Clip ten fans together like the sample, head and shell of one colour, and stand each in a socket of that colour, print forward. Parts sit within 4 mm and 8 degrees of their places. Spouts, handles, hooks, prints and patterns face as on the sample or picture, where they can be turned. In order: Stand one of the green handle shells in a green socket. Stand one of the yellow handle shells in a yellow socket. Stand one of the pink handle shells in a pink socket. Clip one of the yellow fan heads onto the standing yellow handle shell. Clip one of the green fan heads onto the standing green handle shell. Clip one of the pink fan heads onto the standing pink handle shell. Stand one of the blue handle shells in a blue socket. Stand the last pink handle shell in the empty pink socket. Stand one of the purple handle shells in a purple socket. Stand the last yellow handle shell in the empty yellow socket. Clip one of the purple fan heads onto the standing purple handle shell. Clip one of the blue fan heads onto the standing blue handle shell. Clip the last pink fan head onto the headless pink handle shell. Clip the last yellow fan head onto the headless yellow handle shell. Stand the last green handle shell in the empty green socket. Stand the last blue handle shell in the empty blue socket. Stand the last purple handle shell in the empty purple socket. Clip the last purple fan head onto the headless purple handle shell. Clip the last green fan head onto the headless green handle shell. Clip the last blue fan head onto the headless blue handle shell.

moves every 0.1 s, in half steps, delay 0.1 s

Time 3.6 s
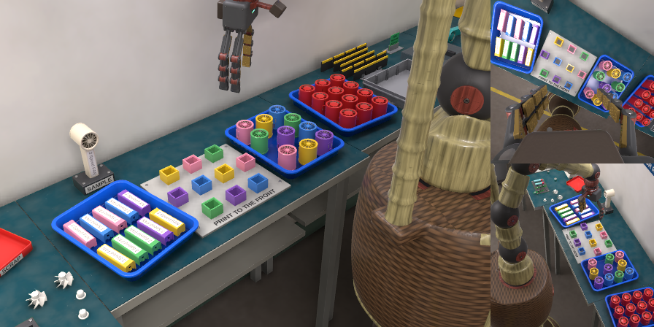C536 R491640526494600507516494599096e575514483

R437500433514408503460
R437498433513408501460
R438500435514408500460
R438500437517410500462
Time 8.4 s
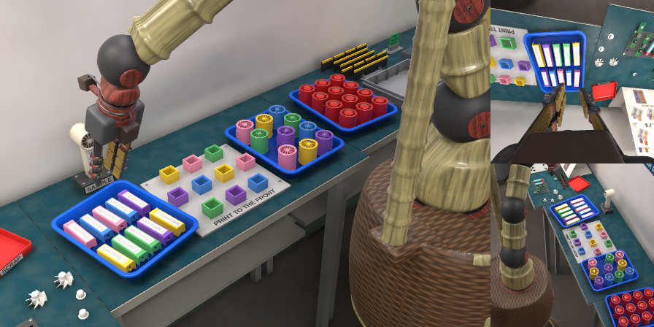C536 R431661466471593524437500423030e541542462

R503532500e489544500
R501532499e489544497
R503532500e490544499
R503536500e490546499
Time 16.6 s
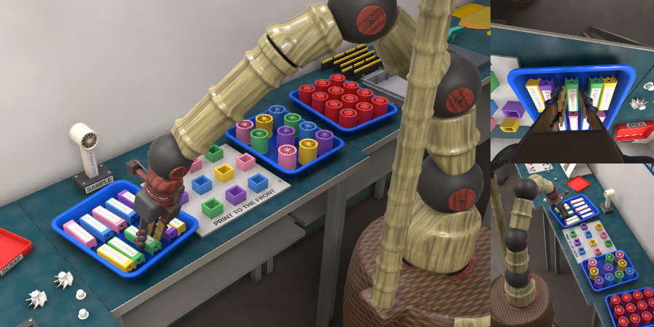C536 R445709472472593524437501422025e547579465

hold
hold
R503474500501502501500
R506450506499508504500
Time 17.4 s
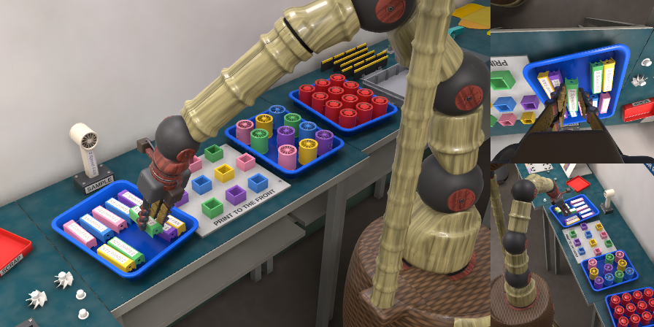C536 R448698478468591528422491438024e556574467

R538482581486582545500
R536488577483582548500
R535488569479580552500
R534488568478578555500
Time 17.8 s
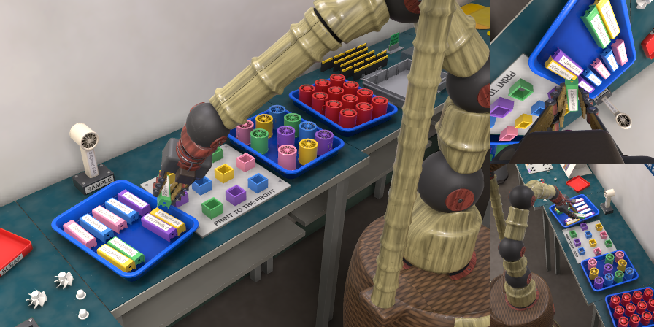C536 R455693495460583538409460492024e567573470

R532490567477574556500
R532490567476572558500
R534490565474568562500
R534488565473566566500
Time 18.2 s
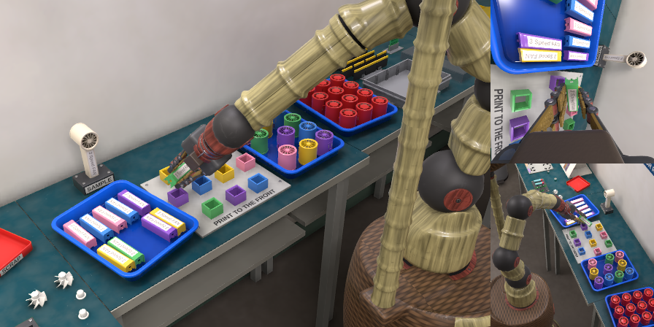C536 R462692511451572550448430549024e581580472

R534490565471564568500
R534490568469562568500
R534490568467556569500
R535488569469552571500
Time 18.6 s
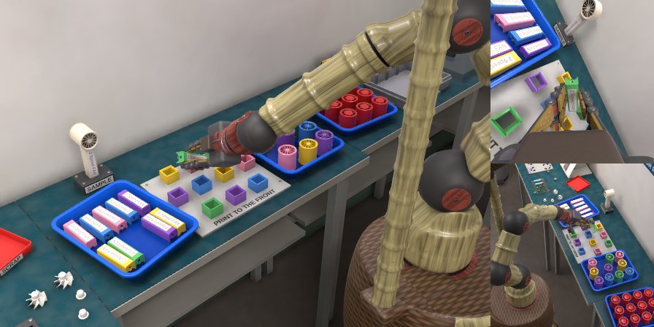C536 R468691523446560559503431573024e591589472

R536488574469548571500e542554495
R538490578467546572500
R541494581469540568500
R541492581471534562500e509516497
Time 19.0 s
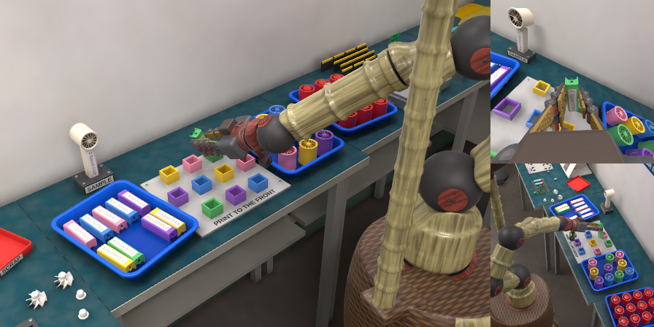C536 R474689538441547566556465575024e602602470

R534500562479522544500
R521510538489514525500
R511510517496506513500
hold
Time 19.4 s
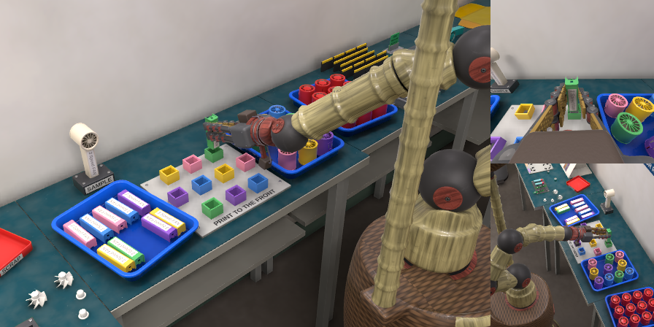C536 R481690552439537570575499566024e602604470

hold
hold
hold
hold
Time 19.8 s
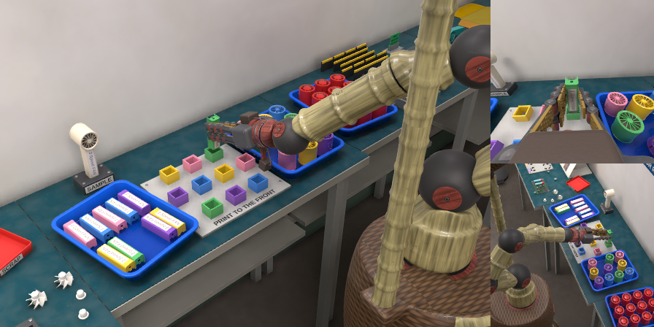C536 R481690552439537570575500566024e602604470

hold
R497504503497502497500
R494512506496504493500
R496520504
R500522500
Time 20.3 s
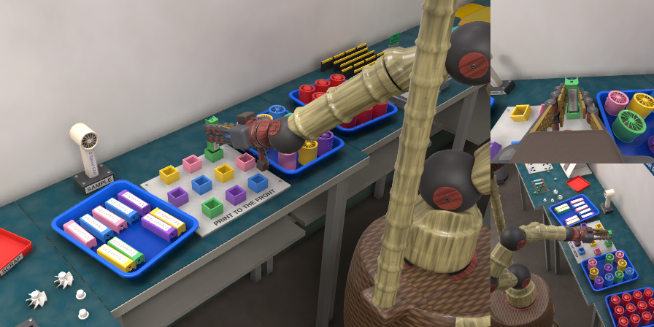C536 R480693553441540570577499564024e599602472

R504524499
R501528501
R503522500
R503514500
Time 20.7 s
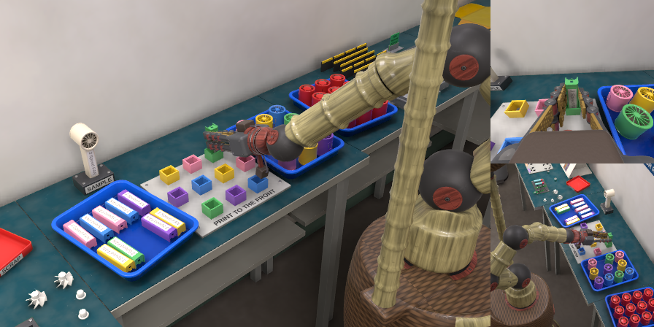C536 R480698553441540570577499564025e596604473

hold
R503500500
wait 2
R503500500500500500510
hold
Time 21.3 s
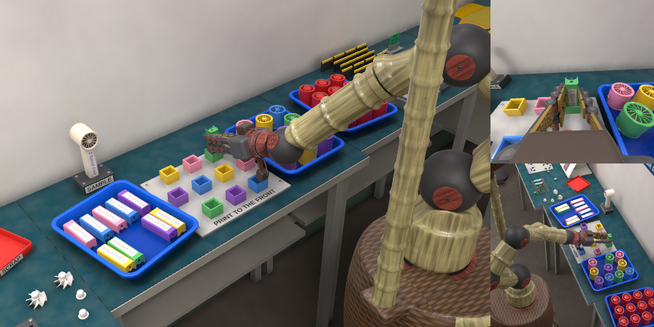C536 R480699553441540570577499564024e594604473

hold
hold
hold
R501494499
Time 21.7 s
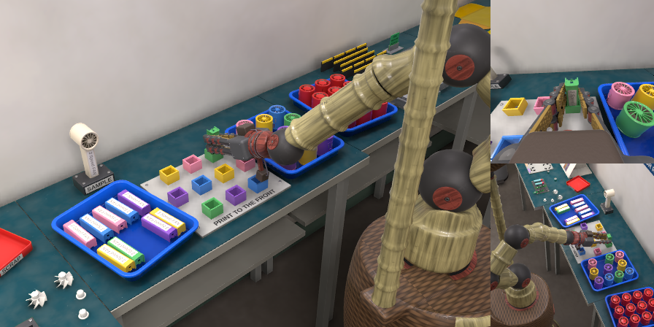C536 R480700553441540570576499564031e594604474

hold
hold
hold
hold
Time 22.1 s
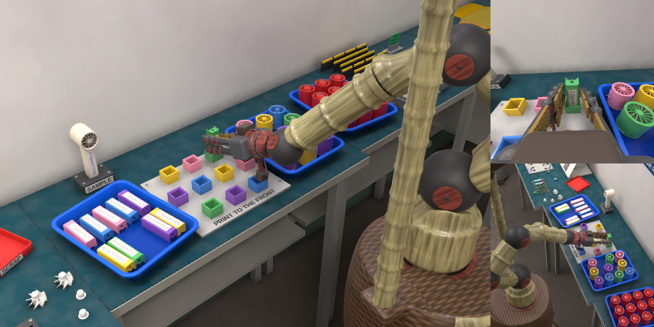C536 R480700553441540570577499564035e594604474

hold
hold
hold
R513480487
R521464473501498493500
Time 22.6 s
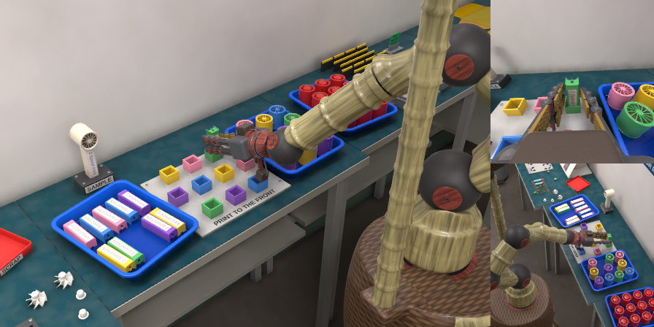C536 R480700553441540570577499564035e594604473

R516448459507490479500
R499450450514482460495
R475468438520474444500
R455490426523468432500
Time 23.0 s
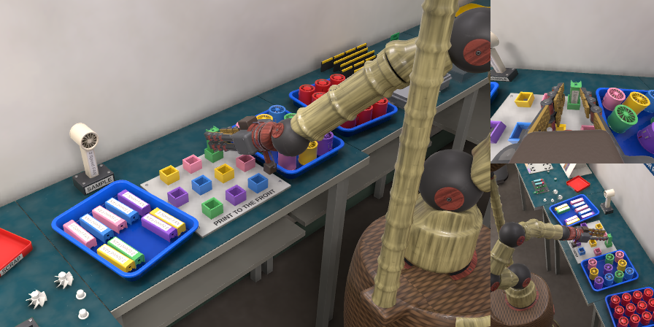C536 R482691545442544569571485569035e598594472

R447504421523460427500
R450506421522454425500
R457506425520450429500
R461506432516448434500
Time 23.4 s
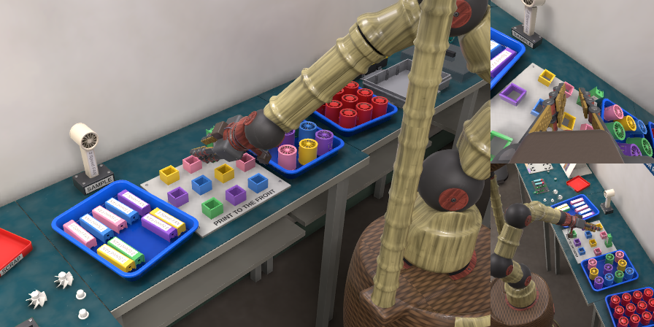C536 R472691530451560563533446577030e583579474

R464506438514446438500
R462504439513446439500
R465506439512444441500
R464506440509440443500
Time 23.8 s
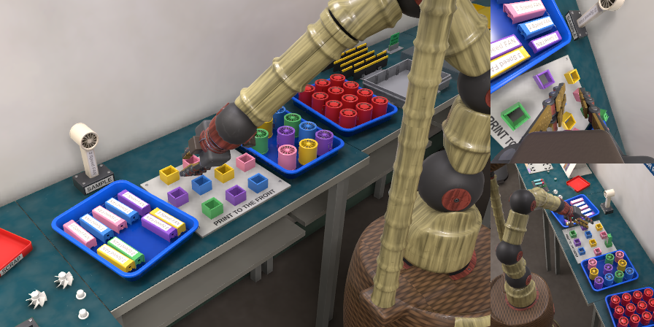C536 R464693517460574554476435572030e571572473

R465506442506438446500
R466504440505436448500
R465504439503432449500
R464504438502428451500
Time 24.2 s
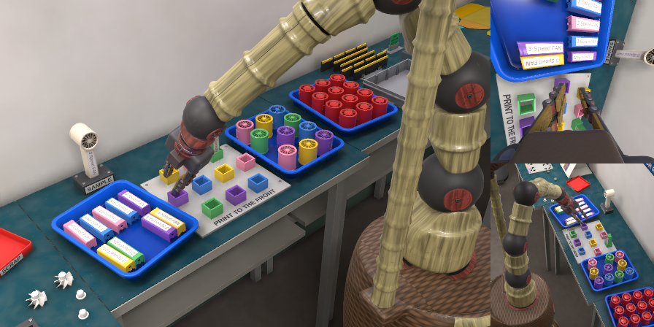C536 R456695503472587542421455542030e557570472

R462504436499426453500
R461504432495422455500
R458506426492416455500
R452506421489412458500
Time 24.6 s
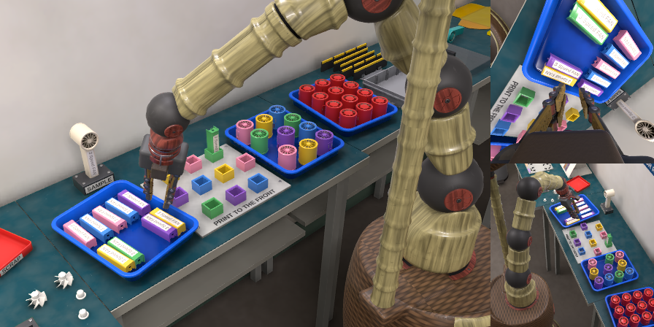C536 R449696492483594530402482500030e549573470

R448508413485410462500
R447508412483416466500
R448512413483426474500
R457514428485442482500
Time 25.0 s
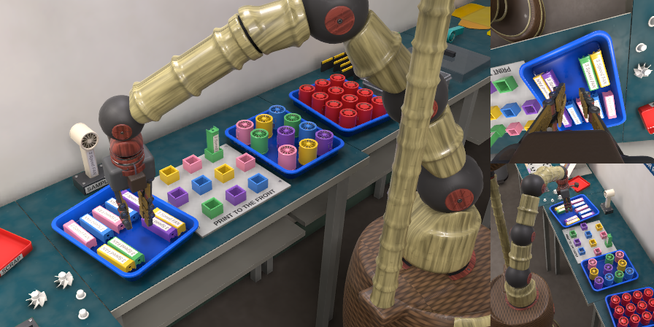C536 R438698474497599515418506443030e534582468

R473516453490464490500
R487512476494482497500
R497506491497494500500
hold
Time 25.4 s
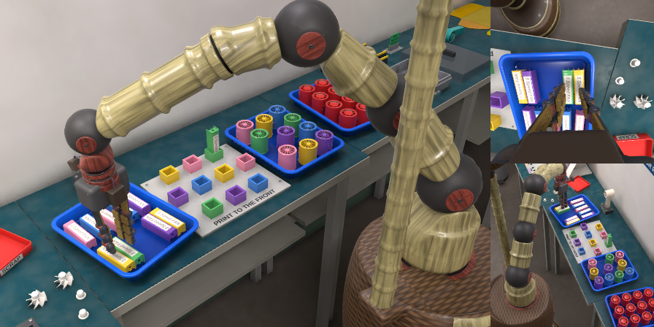C536 R431702463503600507439508421030e525589465

hold
R503496500
hold
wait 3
R504504499499500499500
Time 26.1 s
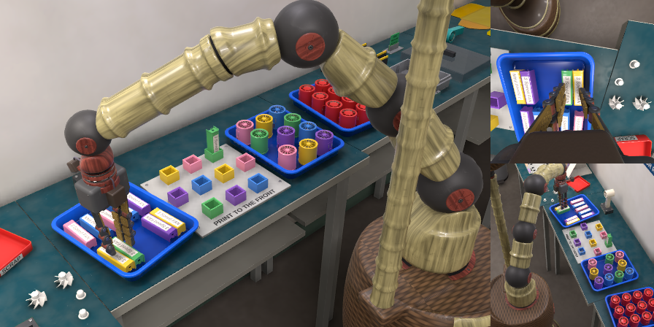C536 R431703463503600507439507421030e525589465

R504510499497502497500
R504514499
R503510500
R508504506
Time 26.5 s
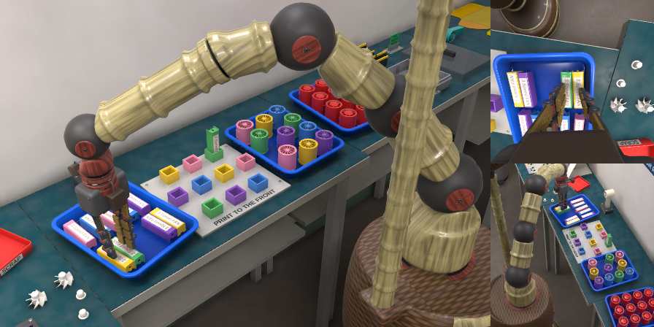C536 R431705463505600505439507421030e524591465

R513502513
R513502513
R508500509
R506492503
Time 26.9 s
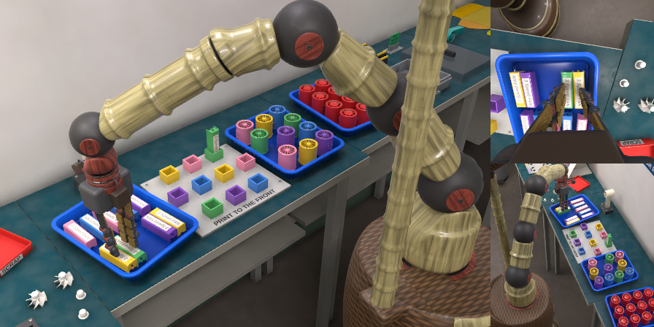C536 R432705465504600505439506421030e525590466

R506484503
R511484509
R518490518
R523498523
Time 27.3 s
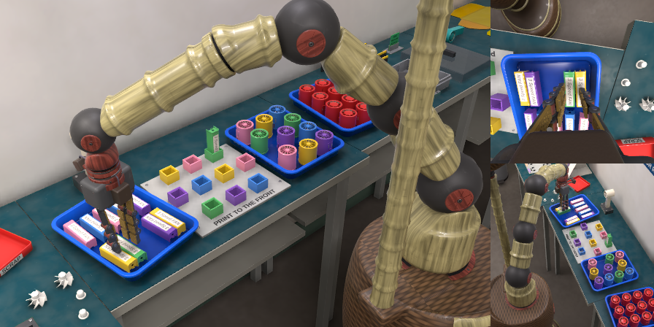C536 R434704466505600505439507421030e526589467

R520502523
R514508514
R508512506
R511508509
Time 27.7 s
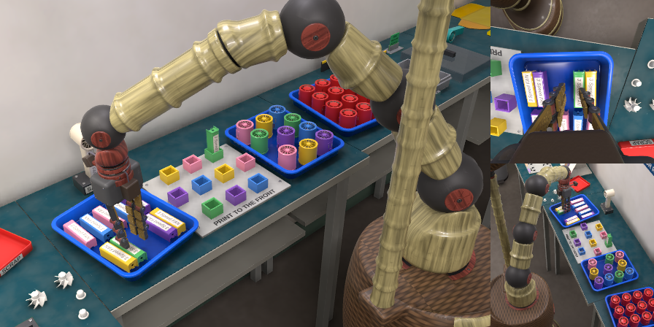C536 R437705470505600505439507421030e528587469

R517502517
R523502523
R521502521
R517502514
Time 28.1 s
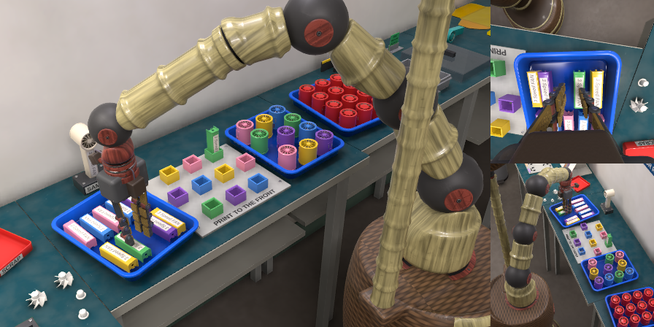C536 R440705474504600505439506421030e530585470

R510498507
R504490501
R503482497503500500500
R496476479508500511500
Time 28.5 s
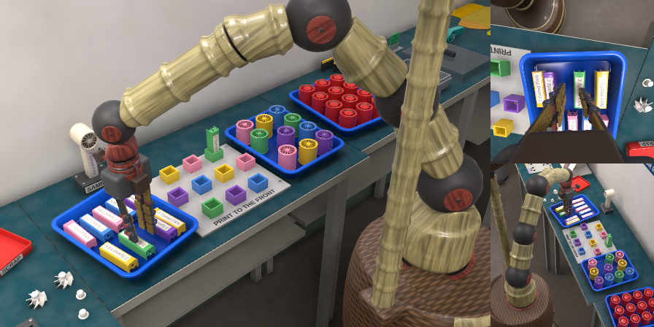C536 R440704475505600505439507421030e531585471

R490474459514500526500
R488482445517498531500
R486488446518498533500
R485494448517500531500
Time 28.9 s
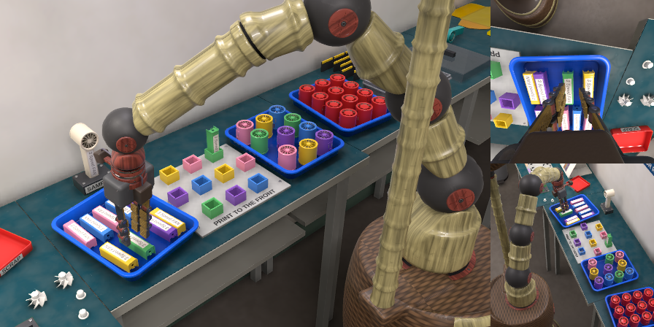C536 R438701467488598515438504421030e537580466

R485494450515500530500
R493496467508498520500
R499496487503498509500
hold
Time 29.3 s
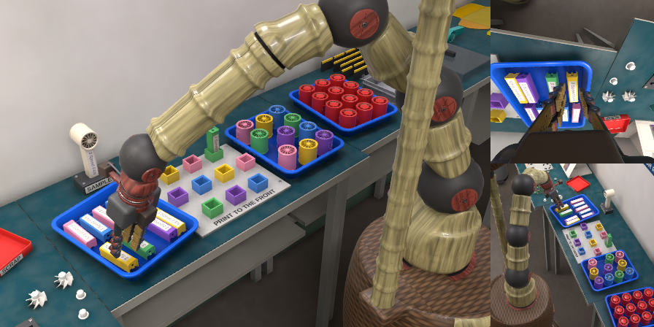C536 R435701458471593523438500421030e542578459

hold
hold
hold
R501504499500498500500
R500512500
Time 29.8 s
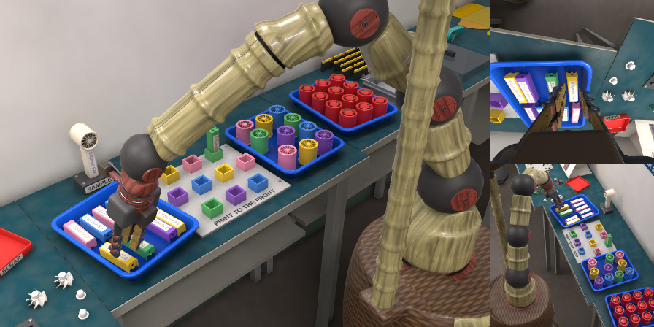C536 R435701459471593522439500421030e542578459

R499524501500498500500
R500530500
R503528500
R504520499
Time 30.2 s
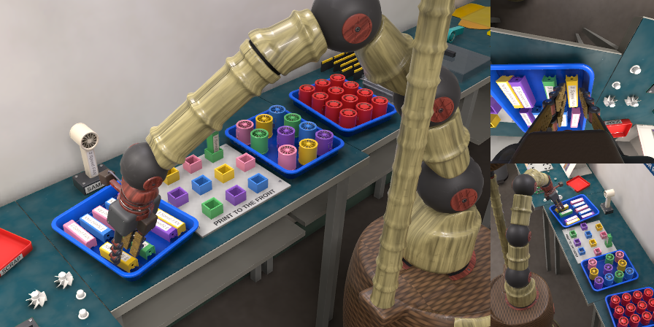C536 R435707459471593522440501420030e539580459

R503508500501500501500
R503502500
hold
R504496499500500500491
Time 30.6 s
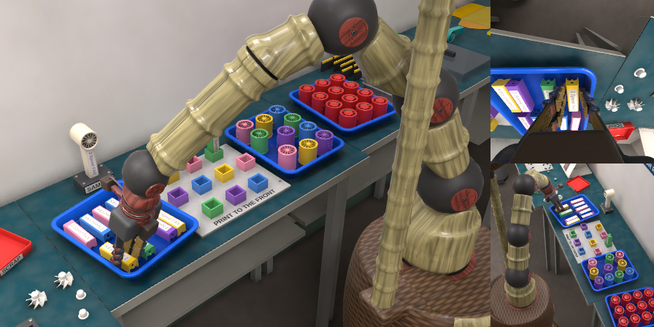C536 R435709459471593523440501420030e538581459

hold
R501496499
hold
hold
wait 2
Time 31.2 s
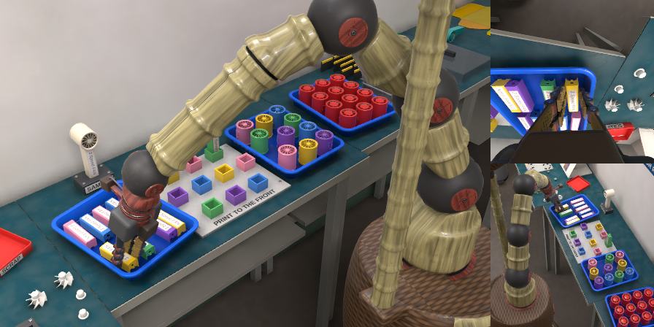C536 R435709459471593523440501420025e538581459

hold
R503496500500500500495
hold
hold
R504476504
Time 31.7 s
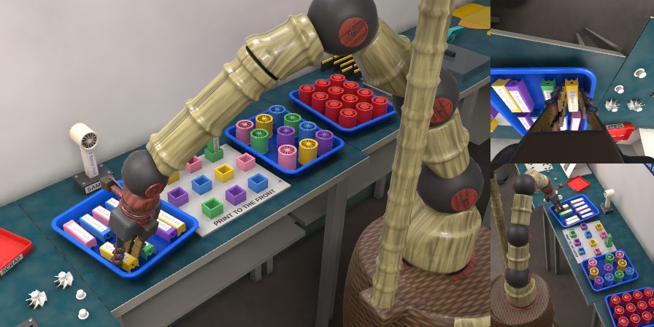C536 R435709459471593523440501420025e538581459

R507454513499508504500
R513444538496534516500
R521454564491562525500
R522464574487578535500
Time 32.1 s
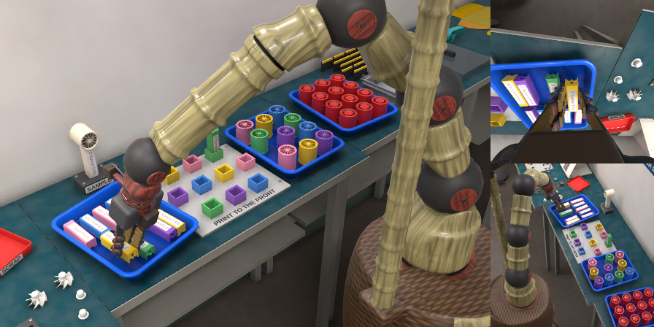C536 R436702462469592524432497427024e543578460

R521472569486582542500
R521480564484580544500
R518484558483578545500
R515484555481576547500
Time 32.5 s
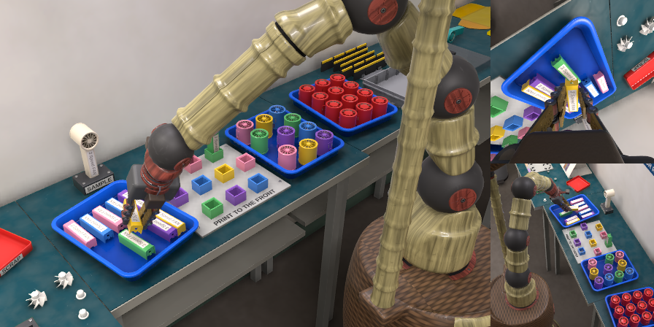C536 R440697477461586534408468475024e551575464

R517486554480574551500
R517486551479572552500
R517486551476568555500
R517484551474568556500e516512507
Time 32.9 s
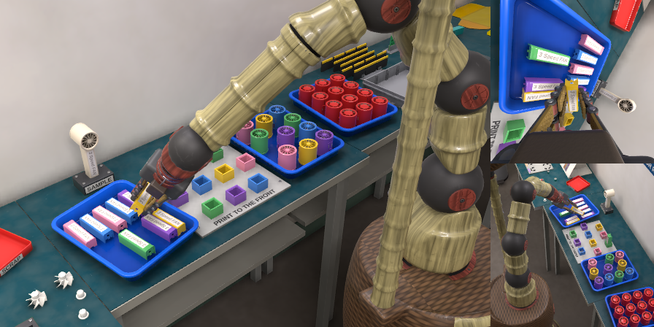C536 R443695489454576545426439527024e556575466

R518486552473566561500
R517486554470564563500
R517484554469562568500
R518482555467560569500
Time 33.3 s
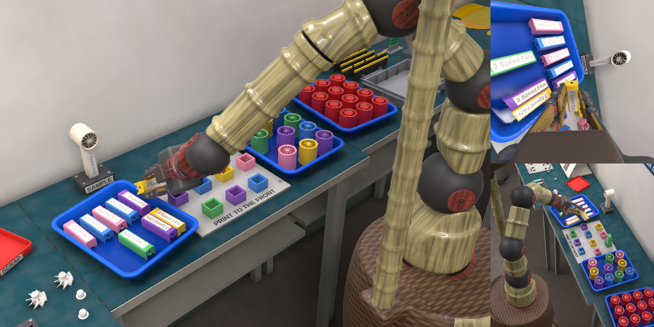C536 R445693500447565555477427565025e562578468

R519484557466556571500
R519484562464552572500
R522484565466550573500
R524486569467546572500
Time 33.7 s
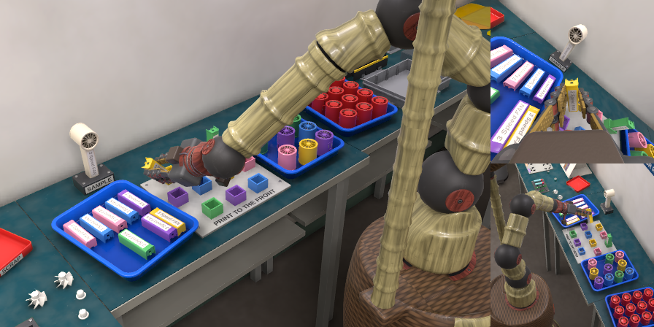C536 R448690512442552563539450577024e568585470

R524488572467540569500
R521494561474528554500
R515504541484516532500
R510506518494508514500
